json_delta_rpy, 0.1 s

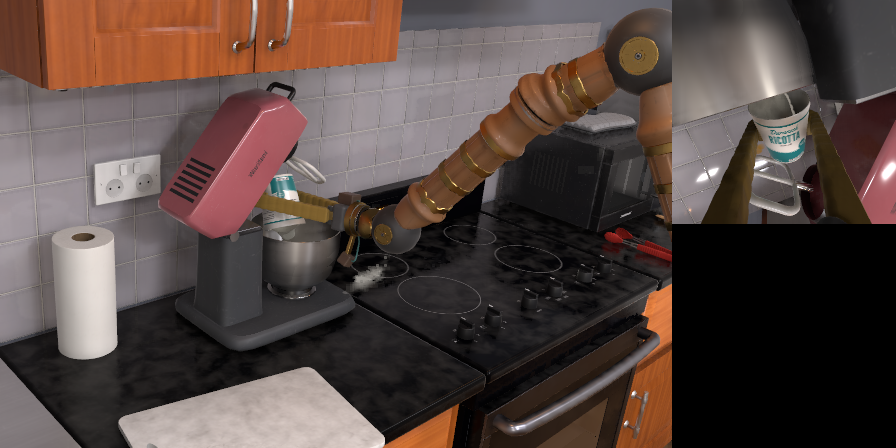R 1017 196 251, 98 17 -7, -16 98 15, 87. Camera -183 1186 806, 66 -66 -36, -68 -73 8

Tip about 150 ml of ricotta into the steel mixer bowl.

{"arm": {"position": {"x": -14.0, "y": -14.6, "z": -22.9}, "grip": 0.54}}
